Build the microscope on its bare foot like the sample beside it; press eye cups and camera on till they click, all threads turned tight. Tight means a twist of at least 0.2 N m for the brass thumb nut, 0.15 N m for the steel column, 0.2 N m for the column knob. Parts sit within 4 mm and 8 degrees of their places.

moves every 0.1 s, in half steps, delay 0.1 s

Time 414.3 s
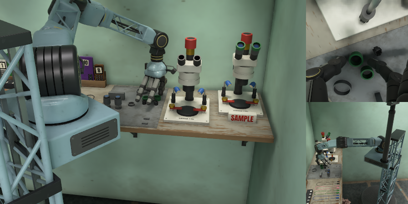C525 R505669638500600499447500415051t500461676i530622659m500536678r470625657e422552574

Rt500504499i500504496m500495499r500501499
Rt500498500m500505501r500503497
Ri500505496r500505496
Rt500502501i500505496m500499501r500503497
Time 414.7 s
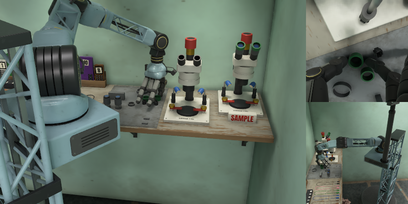C525 R506670638500600500447500415044t500465675i530620662m500532677r470622660e422552574

Rt500504501m500496501
R500500500
Rt500505500m500495500
Rt500505500m500494500
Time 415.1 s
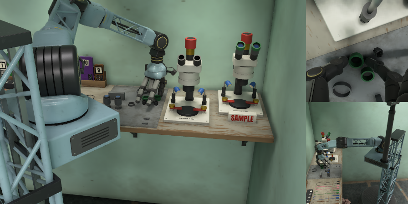C525 R506670638500600500447500415038t500467676i530624657m500529678r470624657e422552574

Rt500505500m500494500
Rt500502499m500496498
Rt500507498i500497503m500489496r500495504
Rt500511496i500493506m500483493r500493506
